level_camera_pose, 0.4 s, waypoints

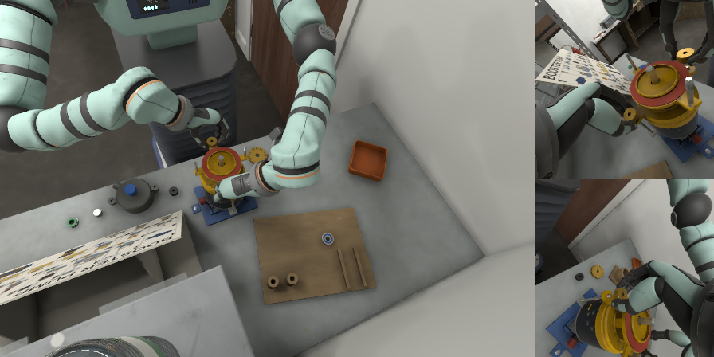R -79 572 377, 10 98 -16, 86 0 51, 17, tips 12 25 104, 20 54 106, 5 54 105. L -26 589 258, -6 98 18, 96 0 29, 16, tips 11 -25 104, 20 -55 105, 5 -52 104. Base. Camera 760, 7 89 45, 100 -8 0
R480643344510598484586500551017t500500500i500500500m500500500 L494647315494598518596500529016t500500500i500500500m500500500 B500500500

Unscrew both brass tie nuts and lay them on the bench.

R480643344510598484586500551001t502514496i499492497m501495498 L493647315485598511559500581000t504483494i499510497m500505498
